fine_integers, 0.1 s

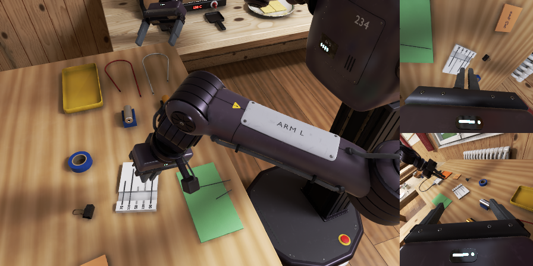R 493 -326 231, 59 68 -43, 63 -73 -27, 110. L 633 57 147, 33 -27 -90, 94 12 31, 8. Camera 669 459 709, -25 -63 -74, -93 38 -1
49344,-32621,23124,-21749,-6060,-11850,11000,63310,5694,14719,18296,19830,337,788

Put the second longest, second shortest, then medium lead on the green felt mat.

49340,-32622,23125,-21744,-6075,-11860,11000,64739,3606,12159,19942,18979,982,894
